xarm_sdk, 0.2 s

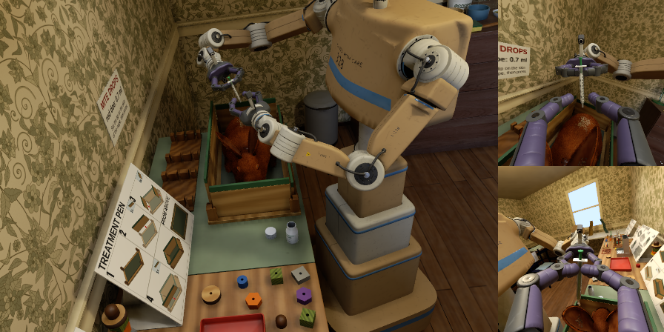R 437 -137 425, -8 100 -2, 96 8 -27, 1, tips 0 -10 130, 0 7 131. L 425 -102 392, 10 -99 1, -96 -9 27, 22, tips 0 19 146, 0 -19 147. Base. Camera 674 991 984, -17 -77 -61, -94 31 -12
right.set_servo_cartesian([437.1, -136.5, 425.2, -93.3, -74.3, 8.0])
right.set_gripper_position(7)
right.move_thumb(0.0, -10.3, 130.3)
right.move_index(0.0, 7.3, 130.7)
left.set_servo_cartesian([424.7, -101.6, 392.3, 87.0, -74.4, 8.6])
left.set_gripper_position(146)
left.move_thumb(0.0, 19.2, 146.3)
left.move_index(0.0, -19.0, 146.7)
base.move(0.0, 0.0, 0.0)

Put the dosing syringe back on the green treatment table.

right.set_servo_cartesian([437.2, -136.4, 425.0, -93.3, -74.3, 8.0])
right.set_gripper_position(2)
right.move_thumb(0.0, -4.5, 127.3)
right.move_index(0.0, -4.0, 123.1)
left.set_servo_cartesian([425.0, -109.5, 392.8, 87.1, -74.4, 8.5])
left.set_gripper_position(148)
left.move_thumb(0.0, 19.3, 146.3)
left.move_index(0.0, -19.2, 146.8)
